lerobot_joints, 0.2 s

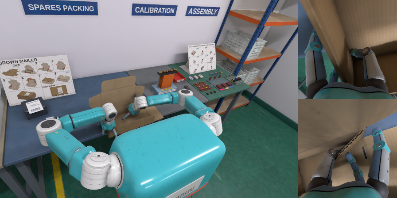R joints 72 35 -73 102 -137 79 58, 530 -78 806, 53 6 -85, -75 -43 -50, 0, tips 0 -11 124, 76 0 122, 0 1 120, -76 0 121. L joints 73 42 -72 113 -111 88 24, 423 124 802, 15 2 -99, 49 -87 6, 12, tips 0 14 121, 77 0 121, 0 -11 121, -75 0 122. Torso joints 361. Base. Camera -255 329 1663, 64 -45 -63, -48 -87 14
{"right_j1.pos": 72.0, "right_j2.pos": 34.9, "right_j3.pos": -72.9, "right_j4.pos": 102.1, "right_j5.pos": -136.7, "right_j6.pos": 78.8, "right_j7.pos": 57.9, "right_grip.pos": 0, "right_thumb_x.pos": 0.0, "right_thumb_y.pos": -10.7, "right_thumb_z.pos": 124.2, "right_index_x.pos": 75.7, "right_index_y.pos": 0.0, "right_index_z.pos": 121.8, "right_middle_x.pos": 0.0, "right_middle_y.pos": 0.8, "right_middle_z.pos": 119.6, "right_ring_x.pos": -76.4, "right_ring_y.pos": 0.0, "right_ring_z.pos": 121.4, "left_j1.pos": 72.9, "left_j2.pos": 42.4, "left_j3.pos": -72.3, "left_j4.pos": 112.9, "left_j5.pos": -111.2, "left_j6.pos": 87.7, "left_j7.pos": 24.4, "left_grip.pos": 9, "left_thumb_x.pos": 0.0, "left_thumb_y.pos": 14.0, "left_thumb_z.pos": 121.1, "left_index_x.pos": 76.8, "left_index_y.pos": 0.0, "left_index_z.pos": 121.5, "left_middle_x.pos": 0.0, "left_middle_y.pos": -11.1, "left_middle_z.pos": 121.3, "left_ring_x.pos": -75.4, "left_ring_y.pos": 0.0, "left_ring_z.pos": 122.2, "t1.pos": 360.6, "forward.pos": 0.0, "left.pos": 0.0, "turn_left.pos": 0.0}

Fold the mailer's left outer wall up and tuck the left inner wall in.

{"right_j1.pos": 71.0, "right_j2.pos": 34.5, "right_j3.pos": -73.9, "right_j4.pos": 101.4, "right_j5.pos": -138.0, "right_j6.pos": 77.8, "right_j7.pos": 58.2, "right_grip.pos": 0, "right_thumb_x.pos": 0.0, "right_thumb_y.pos": 20.5, "right_thumb_z.pos": 100.5, "right_index_x.pos": 76.3, "right_index_y.pos": 0.0, "right_index_z.pos": 121.4, "right_middle_x.pos": 0.0, "right_middle_y.pos": -29.1, "right_middle_z.pos": 90.7, "right_ring_x.pos": -76.0, "right_ring_y.pos": 0.0, "right_ring_z.pos": 121.3, "left_j1.pos": 72.6, "left_j2.pos": 40.6, "left_j3.pos": -70.2, "left_j4.pos": 106.2, "left_j5.pos": -100.2, "left_j6.pos": 90.2, "left_j7.pos": 22.6, "left_grip.pos": 11, "left_thumb_x.pos": 0.0, "left_thumb_y.pos": 14.6, "left_thumb_z.pos": 122.1, "left_index_x.pos": 95.3, "left_index_y.pos": 0.0, "left_index_z.pos": 109.5, "left_middle_x.pos": 0.0, "left_middle_y.pos": -9.6, "left_middle_z.pos": 121.3, "left_ring_x.pos": -95.4, "left_ring_y.pos": 0.0, "left_ring_z.pos": 109.3, "t1.pos": 360.2, "forward.pos": 0.0, "left.pos": 0.0, "turn_left.pos": 0.0}
